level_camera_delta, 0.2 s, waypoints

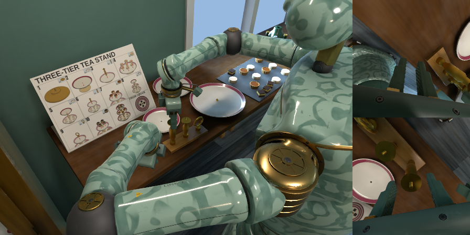R -15 612 664, 1 100 0, 12 0 -99, 52. L -72 666 540, 10 91 40, 20 -42 89, 18. Base. Camera 752, 0 67 74, 100 0 0

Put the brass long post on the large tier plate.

R500520499500500500500 L500500500 B500500500
